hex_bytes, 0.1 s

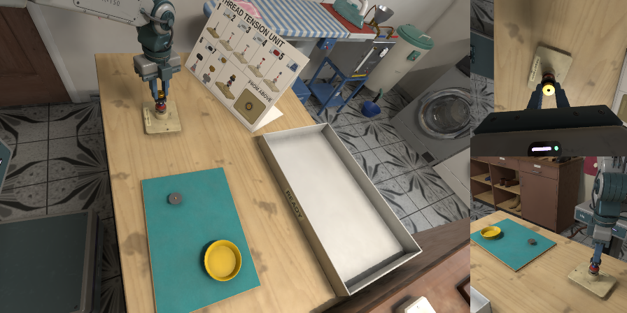R -117 484 532, 1 100 0, 75 0 66, 23. Camera 598, 19 81 56, 97 -23 0

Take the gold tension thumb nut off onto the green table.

7FF800800805808537E0D
